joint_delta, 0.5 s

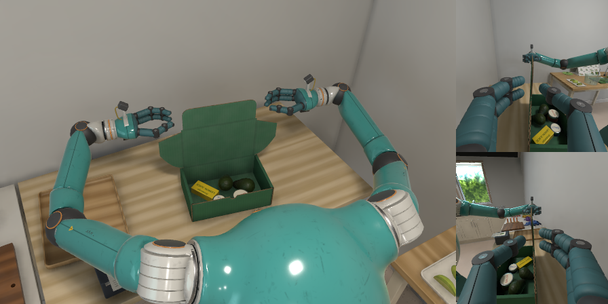R joints 60 49 -16 65 140 -82 17, 570 -175 284, 0 100 0, 100 0 -2, 21, tips 0 -19 144, 12 19 145, -12 19 146. L joints 64 53 -30 67 151 -75 10, 571 148 283, 0 -100 1, -100 0 0, 23, tips 0 20 145, 12 -19 146, -12 -20 146. Torso joints 460. Base. Camera -389 269 1028, 71 -23 -67, -28 -96 3

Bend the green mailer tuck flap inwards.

R504472470559483577520493t500503501i500495501m500495501 L491430550542405547557484t500492499i500508499m500507500 B500500500
